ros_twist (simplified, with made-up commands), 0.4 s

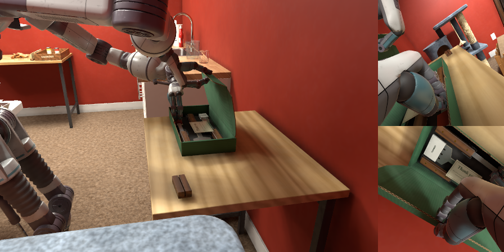R 721 16 258, 100 1 -7, -7 0 -100, 0, tips 22 47 153, 31 65 153, 6 66 153. L 606 128 53, 0 -42 -91, -1 91 -42, 0, tips 21 -50 153, 30 -64 155, 6 -63 154. Base. Camera 459 -1064 502, 16 91 -38, 98 -17 -1

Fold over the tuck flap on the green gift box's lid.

right_twist: {linear: {x: 0.000, y: 0.001, z: -0.023}, angular: {x: 0.01, y: -0.56, z: 0.00}}
right_gripper: {position: 0.000}
right_thumb: {thumb_x: 0.000, thumb_y: 0.000, thumb_z: 0.000}
right_index: {index_x: 0.000, index_y: 0.000, index_z: 0.000}
right_middle: {middle_x: 0.000, middle_y: 0.000, middle_z: 0.000}
left_twist: {linear: {x: 0.000, y: 0.000, z: 0.000}, angular: {x: 0.00, y: 0.00, z: 0.00}}
left_gripper: {position: 0.000}
left_thumb: {thumb_x: 0.000, thumb_y: 0.000, thumb_z: 0.000}
left_index: {index_x: 0.000, index_y: 0.000, index_z: 0.000}
left_middle: {middle_x: 0.000, middle_y: 0.000, middle_z: 0.000}
cmd_vel: {linear: {x: 0.000, y: 0.000}, angular: {z: 0.000}}
